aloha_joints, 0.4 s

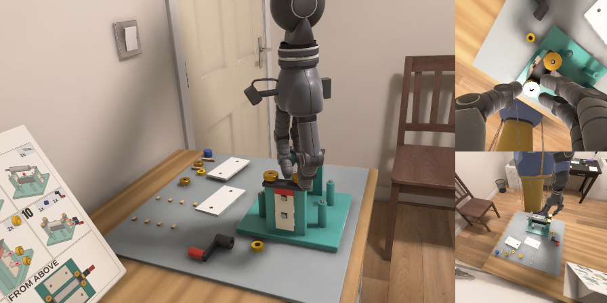R joints 123 7 -132 108 -45 21 -93, 699 46 149, 0 0 -100, 17 -99 0, 25, tips 0 -25 177, 15 23 178, -15 23 178. Torso joints 715. Camera 778 612 429, 7 -92 -38, -100 -4 -8
[2.151, 0.122, -2.307, 1.879, -0.792, 0.371, -1.622, 0.17, 0.000, -0.025, 0.177, 0.015, 0.023, 0.178, -0.015, 0.023, 0.178, 0.715]

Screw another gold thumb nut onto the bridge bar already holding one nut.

[2.140, 0.130, -2.292, 1.878, -0.811, 0.363, -1.626, 0.10, 0.000, -0.020, 0.177, 0.015, 0.017, 0.178, -0.015, 0.019, 0.178, 0.716]
